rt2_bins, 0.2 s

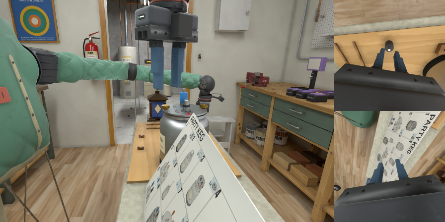R 592 -135 1144, -1 0 -100, 75 67 0, 34. L 777 467 852, -1 0 -100, -20 -98 0, 26. Base. Camera 598 -499 1189, -2 96 -27, 100 2 1

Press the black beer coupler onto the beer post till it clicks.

0 128 128 128 128 128 128 176 128 128 128 128 128 128 194 128 128 128
